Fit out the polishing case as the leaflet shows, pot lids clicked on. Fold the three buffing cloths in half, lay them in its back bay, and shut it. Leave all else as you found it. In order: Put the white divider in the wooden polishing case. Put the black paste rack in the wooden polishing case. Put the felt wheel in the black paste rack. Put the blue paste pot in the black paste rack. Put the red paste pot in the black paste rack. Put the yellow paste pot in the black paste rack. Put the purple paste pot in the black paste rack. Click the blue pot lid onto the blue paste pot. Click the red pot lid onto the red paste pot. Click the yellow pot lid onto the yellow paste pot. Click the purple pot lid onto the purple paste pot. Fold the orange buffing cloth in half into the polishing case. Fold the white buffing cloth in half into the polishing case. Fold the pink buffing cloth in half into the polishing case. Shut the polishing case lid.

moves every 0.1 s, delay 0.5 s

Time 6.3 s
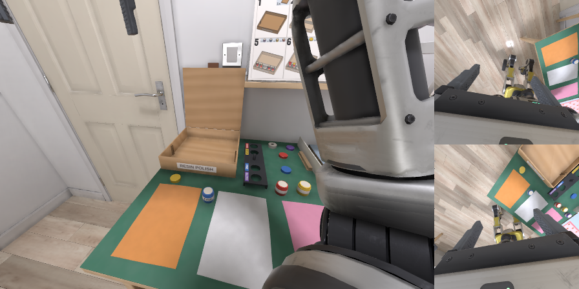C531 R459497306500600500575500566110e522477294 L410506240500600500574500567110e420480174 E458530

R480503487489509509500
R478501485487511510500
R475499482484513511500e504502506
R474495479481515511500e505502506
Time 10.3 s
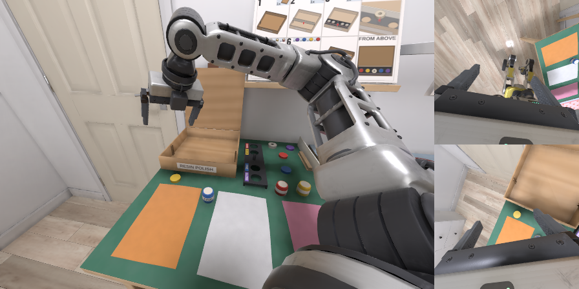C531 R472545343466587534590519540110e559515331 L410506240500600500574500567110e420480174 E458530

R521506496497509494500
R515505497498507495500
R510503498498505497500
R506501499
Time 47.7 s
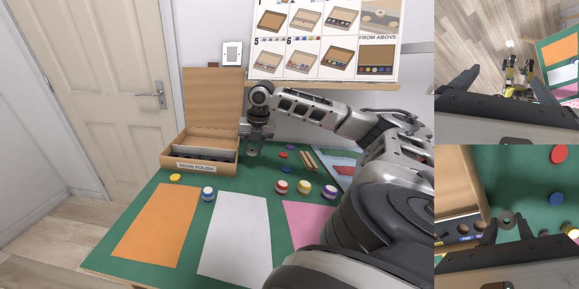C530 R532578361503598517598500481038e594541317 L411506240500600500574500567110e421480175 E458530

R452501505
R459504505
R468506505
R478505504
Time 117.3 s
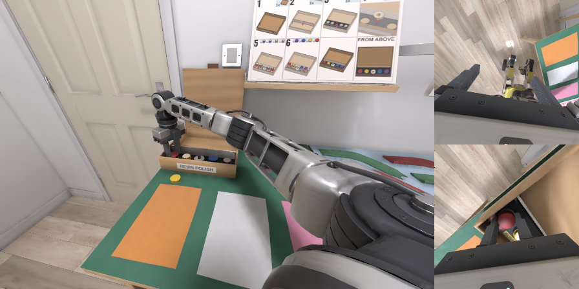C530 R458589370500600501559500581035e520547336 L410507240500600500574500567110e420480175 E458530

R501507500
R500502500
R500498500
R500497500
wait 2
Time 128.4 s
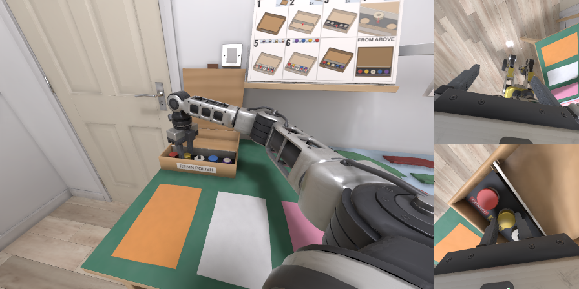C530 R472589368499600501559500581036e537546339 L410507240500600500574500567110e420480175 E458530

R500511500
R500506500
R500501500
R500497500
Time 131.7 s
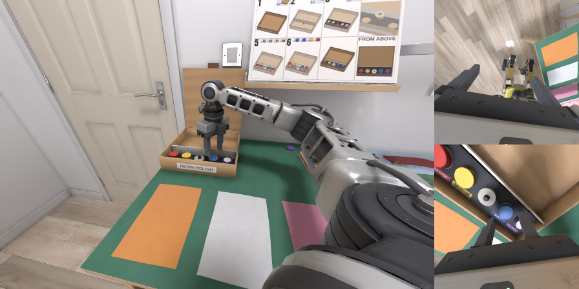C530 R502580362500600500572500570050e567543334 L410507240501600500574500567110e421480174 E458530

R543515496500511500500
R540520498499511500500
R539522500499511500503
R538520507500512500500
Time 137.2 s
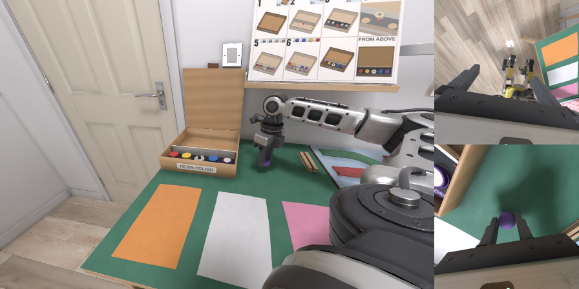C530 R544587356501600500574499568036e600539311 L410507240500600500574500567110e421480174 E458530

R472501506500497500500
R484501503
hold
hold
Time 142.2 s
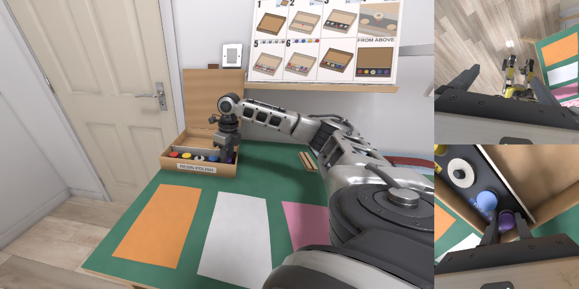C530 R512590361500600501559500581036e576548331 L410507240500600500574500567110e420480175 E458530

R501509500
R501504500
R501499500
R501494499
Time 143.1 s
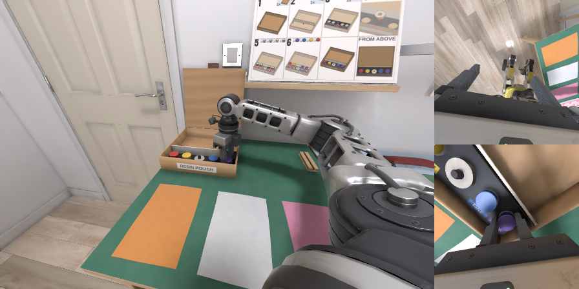C531 R512590360500600500559500581036e576549330 L410507240500600500574500567110e421480174 E458530

hold
R500501500500500500510
R500500500500500500507
hold
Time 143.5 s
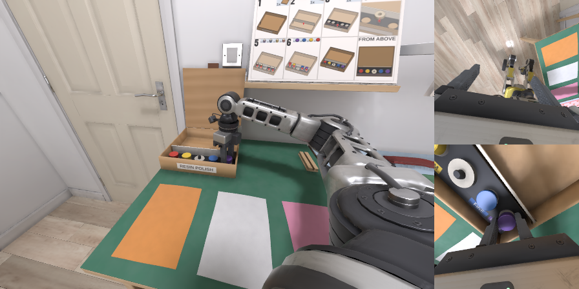C531 R512589360500600500559500581036e576548330 L411507240500600500574500567110e421480174 E458530

hold
hold
hold
R499494500
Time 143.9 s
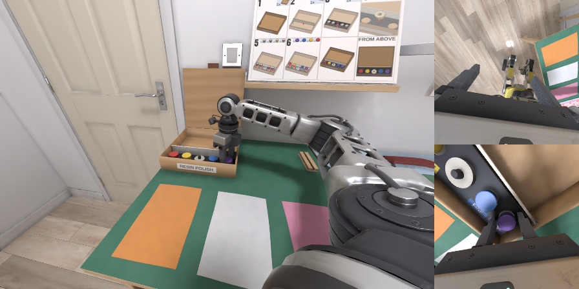C531 R512590360500600500559500581044e576549330 L410507240500600500574500567110e421480174 E458530

R500486500
R500479499
R500474497501500500506
R501471491501502501500
R501471483501506502508
R502473476502509502500
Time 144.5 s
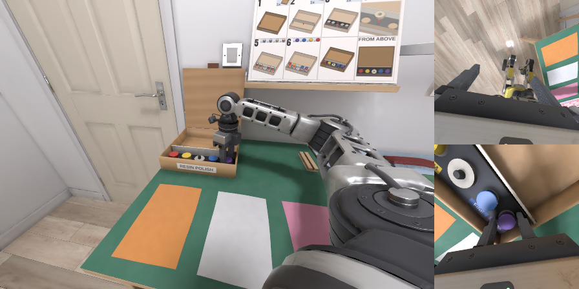C531 R512588360500600500559500581043e576548330 L410507240500600500574500567110e421480174 E458530

R502474470502510502509
R502475468502510502500
R502476469502510503504
R502481475502508502500
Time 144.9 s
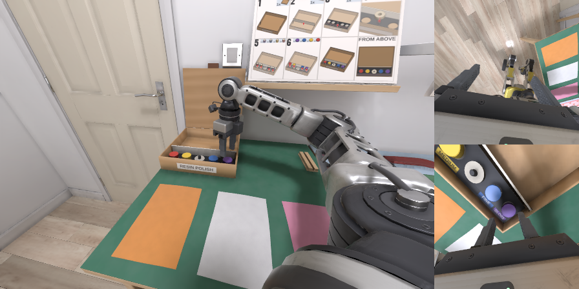C531 R512576357499600501561500579058e575546331 L410507240500600500574500567110e421480174 E458530

R501487483501506501500e502494498
R500494492500503501500
R500498498
hold
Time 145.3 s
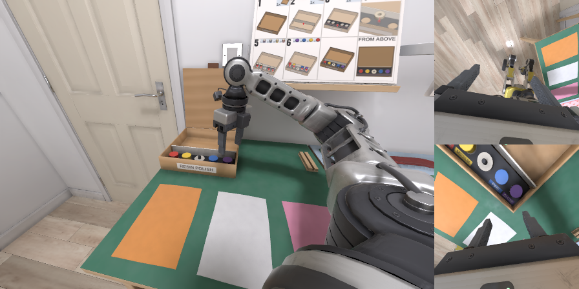C530 R513565344496600505572499569071e578543329 L410507240500600500574500567110e421480174 E458530

hold
hold
R492506495500496500497
R482512489499492499494
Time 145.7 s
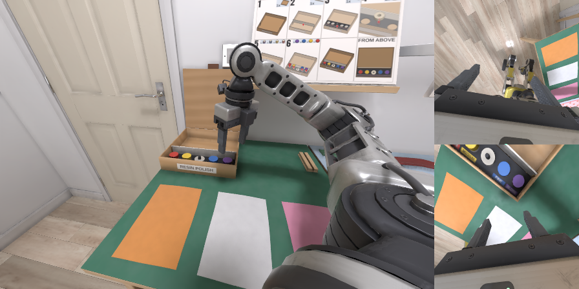C530 R513560338494600508577499563070e579541329 L410507240500600500574500567110e420480174 E458530

R474517484499488498500e481499509 Le500501500
R468520481499486498497e476500511
R465521479499485499500e471501512
R465522478499484499497e470500511 Le499499499
R466522478499484499500e467502510
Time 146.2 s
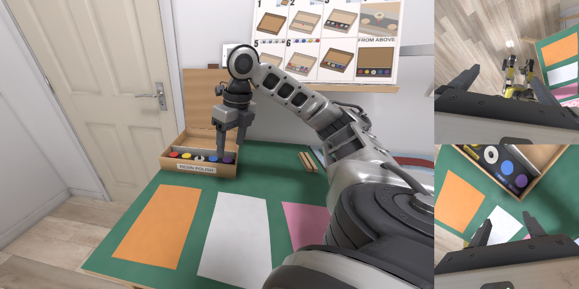C530 R511562337494600507575500567064e578542329 L410507240500600500574500567110e420480174 E458530

R466522479499484498496e464505509
R465522479498484498500e462507507
R465521479498485499497e460509504
R466522479499485499500
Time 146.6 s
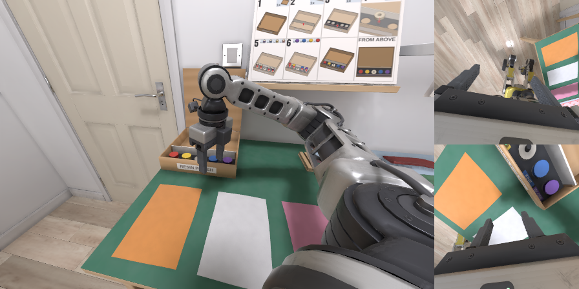C531 R496571328496600504558499581058e567542334 L411507240500600500574500567110e420481174 E458530

R467522480499485499500
R474522484499488499500
R484521490500492500500
R492520495
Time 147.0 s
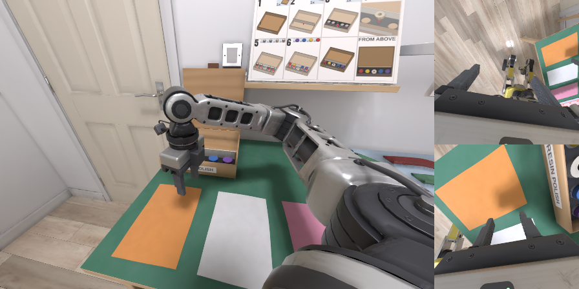C531 R481580318498600501537499593051e551543338 L411507240500600500574500567110e420480174 E458530

R497518499500499500500
R500514500
R500509500
R501504500
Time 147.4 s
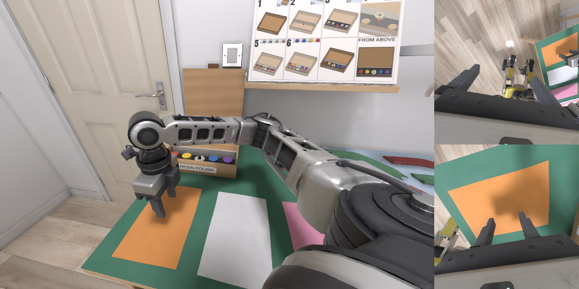C530 R468590311501600500517500599051e535548338 L410507240500600500574500567110e420480174 E458530

hold
R500500500
hold
hold
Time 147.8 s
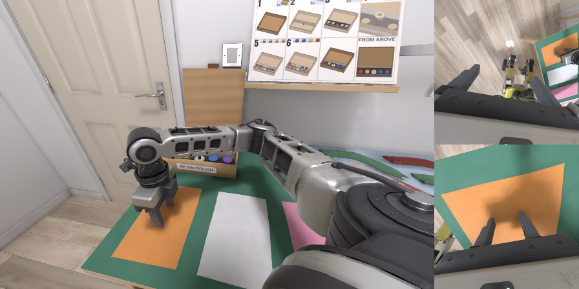C531 R467598310500600500515500599051e533552337 L410507240500600500574500567110e420480174 E458530

R500501500
R500502500
R500503500
R500503500500500500497
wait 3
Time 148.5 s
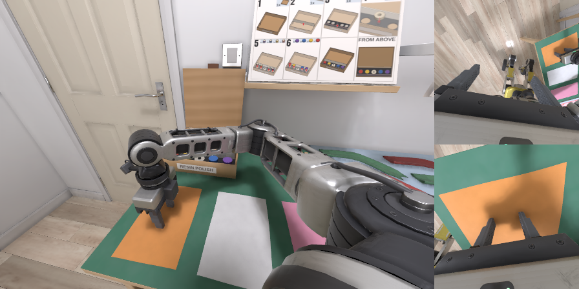C531 R467598310500600500515500599051e533553337 L410507240500600500574500567110e420480174 E458530

hold
hold
hold
R500503501500500500496
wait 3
R500503500500500500495
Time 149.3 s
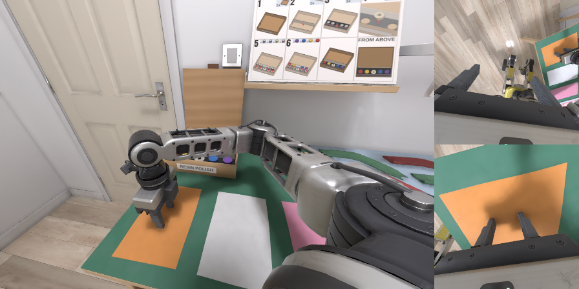C530 R467599310500600500515500599049e533553337 L410507240500600500574500567110e420480174 E458530

hold
R500503500500500500497
hold
R501503500500500500496
hold
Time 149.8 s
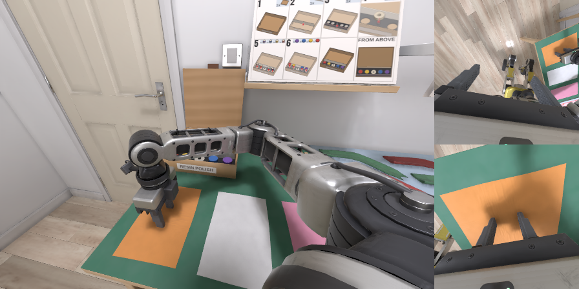C530 R467599310500600500515500599046e533553337 L410507240500600500574500567110e420480174 E458530

hold
hold
R500503500500500499495
hold
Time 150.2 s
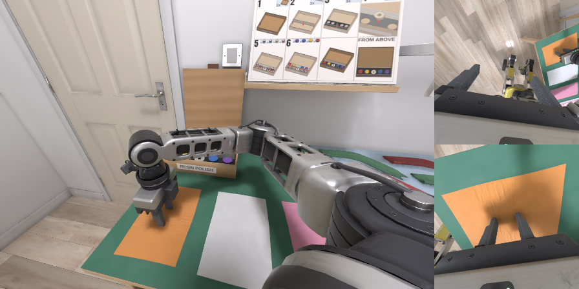C530 R467599310500600500515500599039e533553337 L410507240500600500574500567110e420480174 E458530

R501503501500500500497
hold
R501503501500501500497
hold
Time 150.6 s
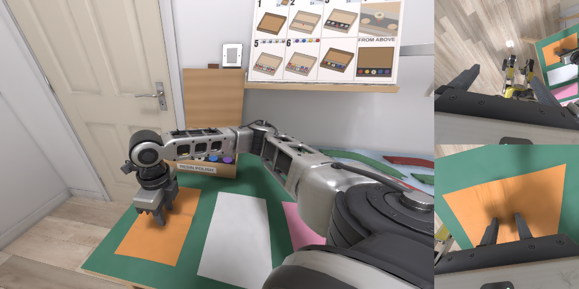C530 R467599310500600500515500599031e533553337 L410507240500600500574500567110e420480174 E458530

R500503500500500499497
hold
R500504500500500500496
hold
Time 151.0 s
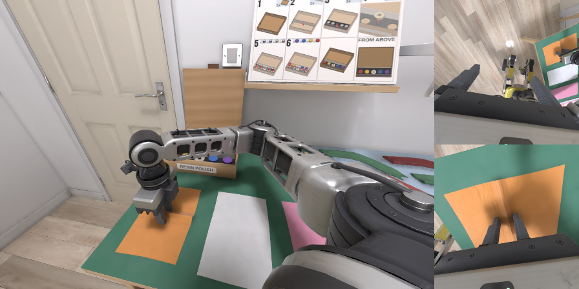C530 R467599310500600500515500599026e533553337 L410507240500600500574500567110e420480174 E458530

R501503500
hold
R501503500500500499495
hold
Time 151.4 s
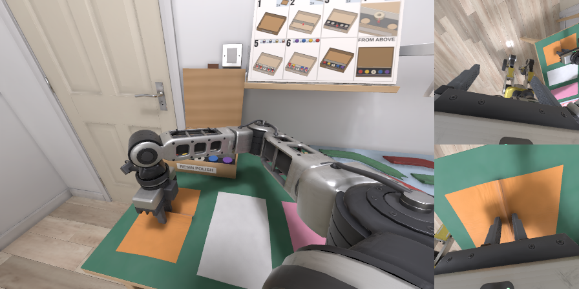C530 R467599310500600500515500599021e533553337 L410507240500600500574500567110e420480174 E458530

R500504501500500500497
hold
R500503501500500500496
hold
hold
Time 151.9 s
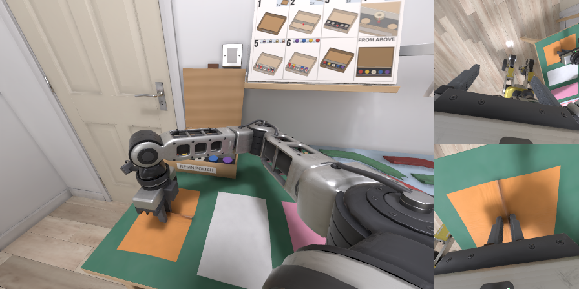C530 R467599310500600500515500599016e533553337 L410507240500600500574500567110e420480174 E458530

R501504500
R501504500500500500497
hold
hold
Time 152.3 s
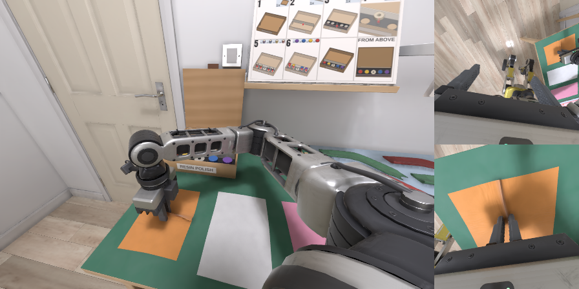C530 R467599310500600500515500599010e533553337 L410507240500600500574500567110e420480174 E458530

hold
R500503500
hold
R500504500
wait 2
R500503500
hold
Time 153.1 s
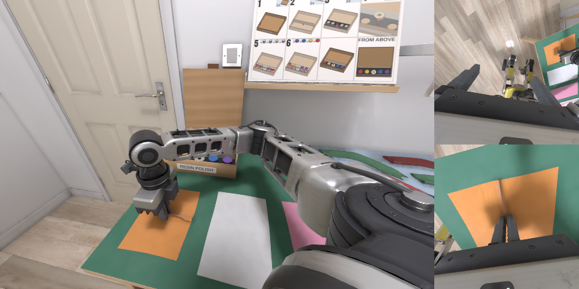C530 R467599310500600500515500599006e533553337 L410507240500600500574500567110e420480174 E458530

hold
hold
hold
hold
R500504500
hold
R500503500
hold
hold
hold
R500504500
hold
R500503500
hold
hold
hold
R500504500
hold
R500503500
hold
hold
hold
R500504500
hold
R500503500
hold
hold
hold
hold
R500504500
hold
hold
R500503500
hold
hold
hold
hold
R500504500
hold
R500503500
hold
hold
hold
R500504500
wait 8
R500498500
R500495500
R500489500500500500495
R501485500
R500484500
R500483500
R500483500
R500484500e499486501
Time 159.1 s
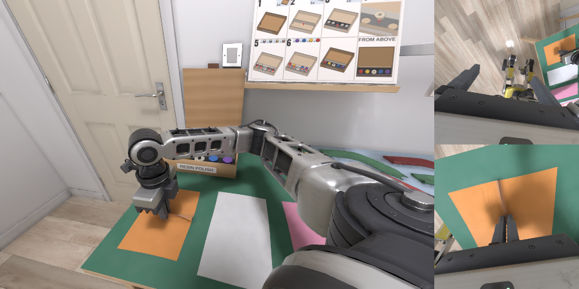C531 R467598310500600500515500599004e533553337 L410507240500600500574500567110e420480174 E458530

R500484500e499479501
R500484500
R500483500
R500483500e500487500
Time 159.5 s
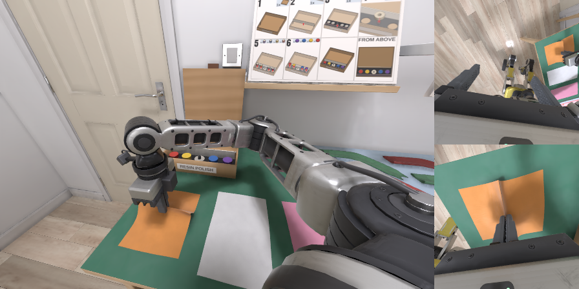C531 R467590310500600500515500599002e532550338 L410507240500600500574500567110e420480174 E458530

R500484500e499482499
R500484500e500483499
R500484500e499489499
R500484500e500488499
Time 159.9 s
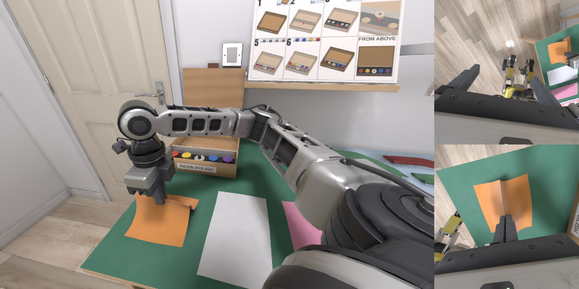C530 R467583310500600500515500599002e532542338 L410507240500600500574500567110e420480174 E458530

R500488500e500485498
R500492500e500488498
R500496500e500494499
R500499500
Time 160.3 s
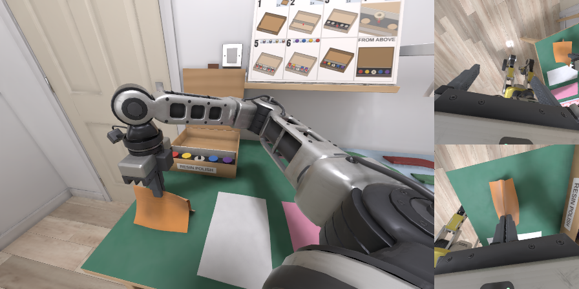C530 R467576310500600500515500599002e532536338 L410507240500600500574500567110e420480174 E458530

hold
hold
hold
hold
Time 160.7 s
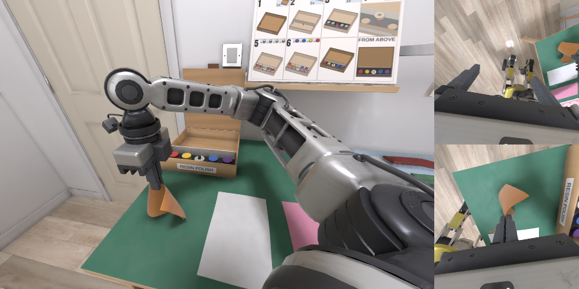C530 R467570310500600500515500599002e532531337 L410507240500600500574500567110e420480174 E458530

hold
hold
hold
hold
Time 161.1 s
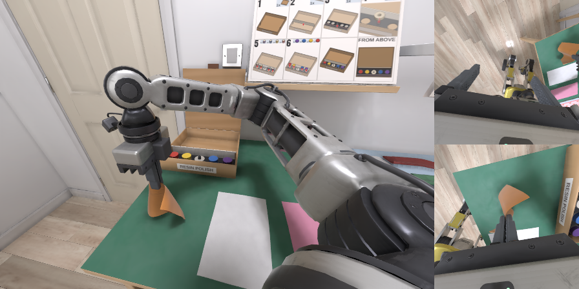C531 R467570310500600500515500599002e532531337 L410507240500600500574500567110e420480174 E458530

hold
hold
hold
hold
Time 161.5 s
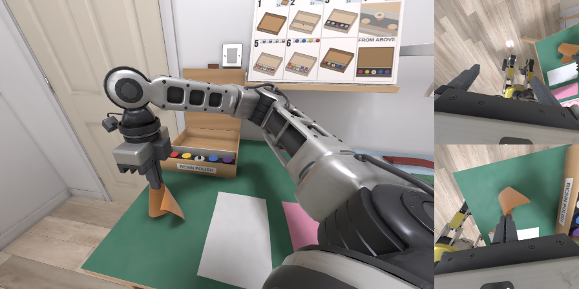C531 R467570310500600500515500599002e532531337 L410507240500600500574500567110e420480174 E458530

hold
hold
hold
hold
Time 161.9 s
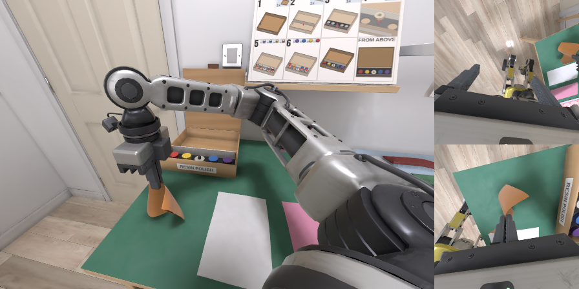C531 R467570310500600500515500599002e532531337 L410507240500600500574500567110e420480174 E458530

hold
hold
hold
hold
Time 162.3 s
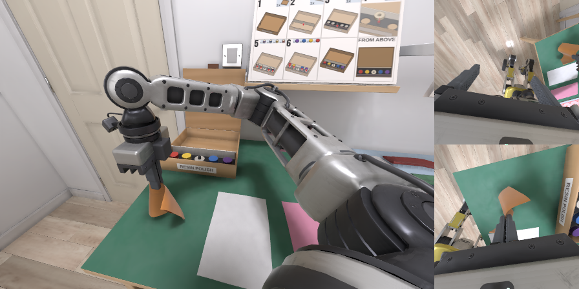C531 R467570310500600500515500599002e532531337 L410507240500600500574500567110e420480174 E458530

hold
hold
R500499501
R502494506
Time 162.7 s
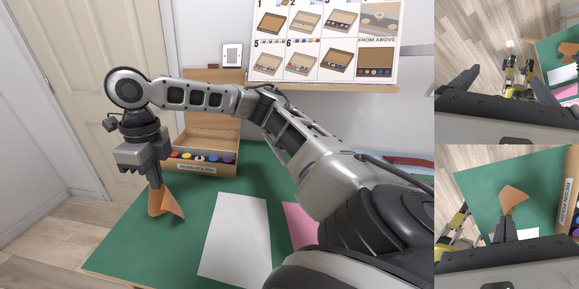C531 R467570310500600500515500599002e532531337 L410507240500600500574500567110e420480174 E458530

R504489512501501500500
R506483517502501499500e509484498
R507479522503501499500e512479497
R507478524503501500500e514479496
R508479525503502499500e512480495
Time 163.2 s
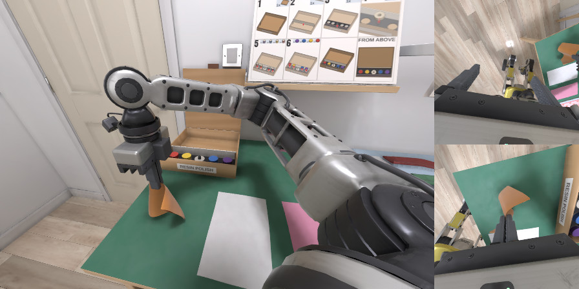C531 R467570310500600500515500599002e532531337 L410507240500600500574500567110e420480174 E458530

R509480528504502499500e512482495
R509484531505501499500e512487496
R510490535506500499500e511491497
R510494539506500499500e512492497
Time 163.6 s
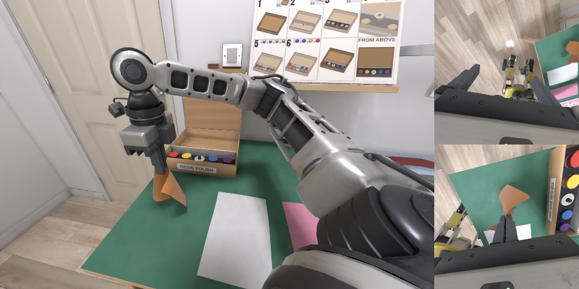C530 R470563317501600502516497599002e536525336 L410507240500600500574500567110e420480174 E458530

R510497540507500499500e510495498
R511499540507500499500e509499499
R511500540507500499500
R510500540507500499500
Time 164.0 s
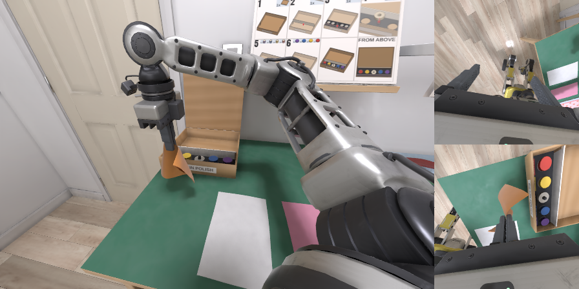C530 R473554330502600508518492598002e542517334 L410507240500600500574500567110e420480174 E458530

R510500540507500498500
R510500540507500498500
R511500541507500499500
R511499541507500499500
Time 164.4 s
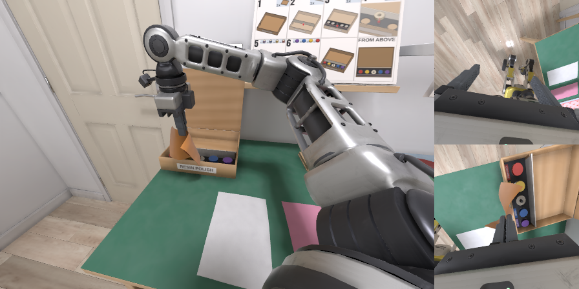C530 R478553347503598517518482597002e546515334 L410507240500600500574500567110e420480174 E458530

R510499540507500499500
R510499540508500499500e499499500
R511500540508500499500
R510500539507500499500
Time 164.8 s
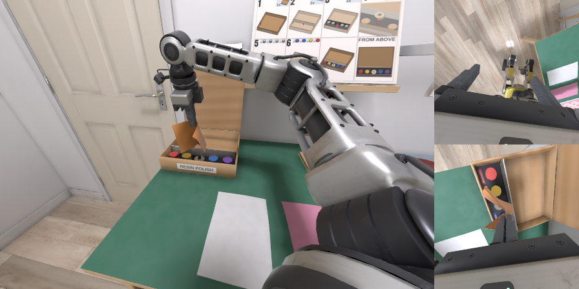C531 R483552365506596527517472594002e548517334 L410507240500600500574500567110e420480174 E458530

R508505535506500499500
R506510529505500499500
R505513524
R504516520502500500500
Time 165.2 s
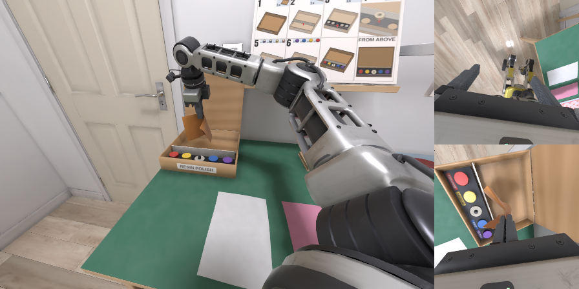C531 R488552383507593537517462591002e548518334 L410507240500600500574500567110e420480174 E458530

R503517517503500500500
R503517516
R503518516502500500500
R503518515
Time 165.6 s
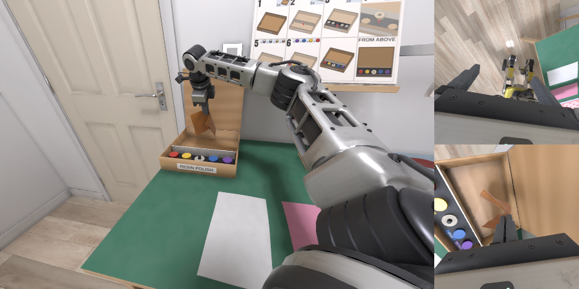C531 R492554399509589545516454587002e546520335 L410507240500600500574500567110e420480174 E458530

R502517508
R499515499
R498513493500500500500
R499513490499500500500
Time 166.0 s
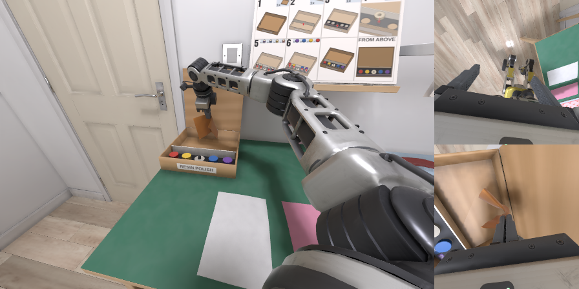C530 R493562407509588547516452586002e544524336 L410507240500600500574500567110e420480174 E458530

R499513490498500500500
R498512490
R498511489499500500500
R498512489498500500500
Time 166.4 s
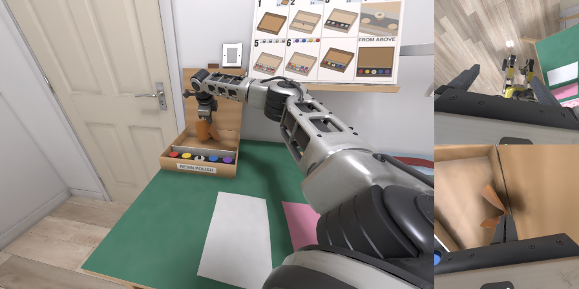C531 R494569411509587549516451585002e543527337 L410507240500600500574500567110e420480174 E458530

R498512490
R498511490499500501500
R499509492
R499506495499500500500
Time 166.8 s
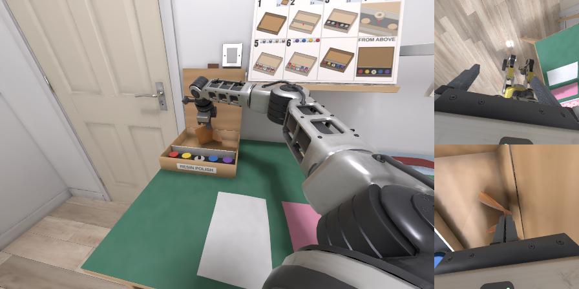C531 R493575406509588547516452586002e546529337 L410507240500600500574500567110e420480174 E458530

R499503498
hold
hold
hold
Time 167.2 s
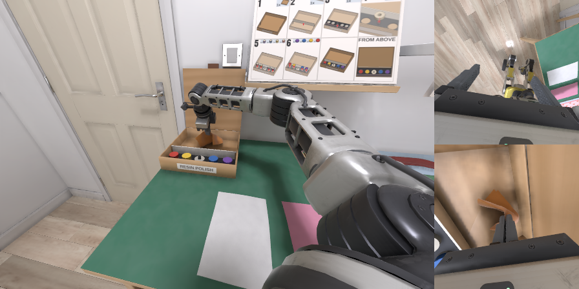C531 R492580402509589545516454587002e548531338 L410507240500600500574500567110e420480174 E458530

hold
hold
hold
R499500497
